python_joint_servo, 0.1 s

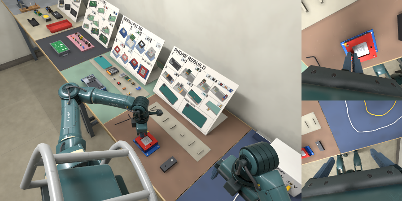R joints 114 34 -74 97 -64 115 -108, 393 -139 272, 0 0 -100, 0 -100 0, 110. L joints 112 71 -109 121 -83 88 -163, 377 300 53, 1 -1 -100, -53 -85 0, 6. Torso joints 254. Base. Camera 74 -171 890, 41 55 -73, 81 -59 1
right.servo_j([1.994, 0.596, -1.294, 1.694, -1.119, 2.011, -1.891])
right.gripper.move(0.110)
left.servo_j([1.953, 1.235, -1.895, 2.117, -1.449, 1.529, -2.845])
left.gripper.move(0.006)
torso.move(0.254)
base.move(0.000, 0.000, 0.000)

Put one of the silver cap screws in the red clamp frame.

right.servo_j([1.995, 0.596, -1.293, 1.694, -1.118, 2.011, -1.890])
left.servo_j([1.957, 1.240, -1.899, 2.122, -1.452, 1.528, -2.850])
left.gripper.move(0.000)
